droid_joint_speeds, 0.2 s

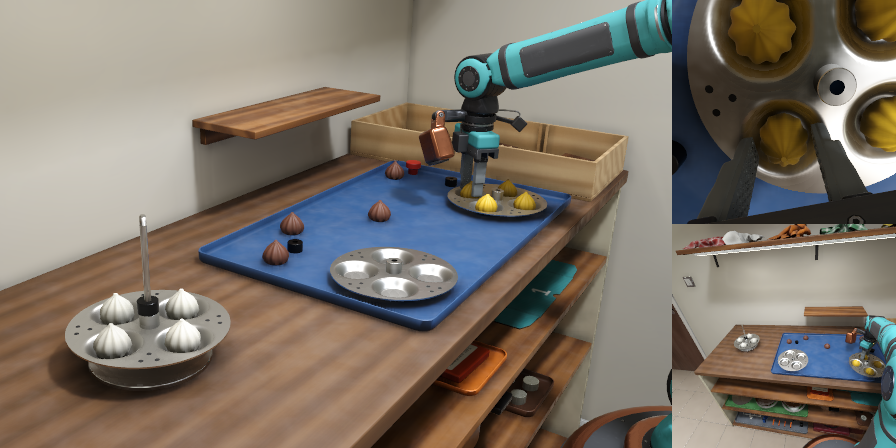R joints 2 -4 115 0 69 -61, 594 -15 33, 0 0 -100, -86 51 0, 43. Camera -189 1239 492, 63 -69 -35, -73 -69 3

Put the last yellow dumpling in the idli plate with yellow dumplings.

[0.00, 0.00, 0.00, 0.00, 0.00, 0.00, 0.52]
